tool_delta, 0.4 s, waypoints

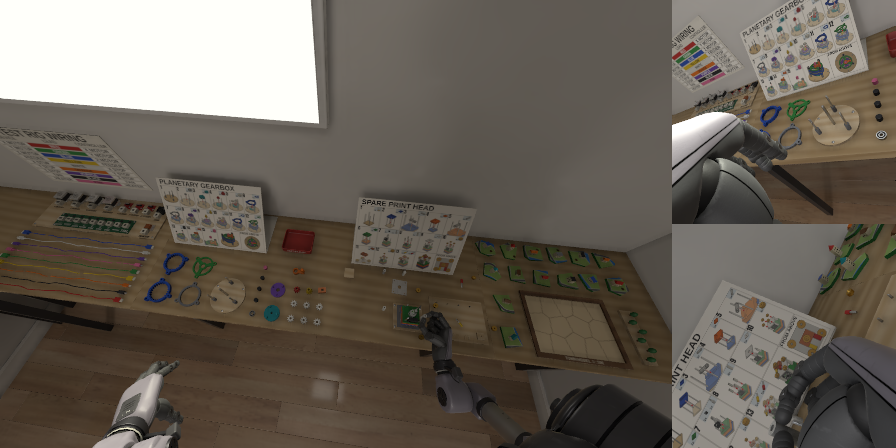R 290 835 167, -62 -2 79, 76 24 60, 0, tips 16 35 109, 21 54 110, 5 45 63, -12 42 57, -28 40 51. L -380 690 -34, 0 100 0, 47 0 -88, 96, tips 15 12 123, 26 -105 124, 5 -106 125, -16 -106 122, -40 -102 103. Base. Head -28 58. Camera 961, 0 85 53, 100 0 0

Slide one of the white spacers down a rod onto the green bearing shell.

R489502500500500500500t501506498i500494497m500500500r500500500l500500500 L500500500
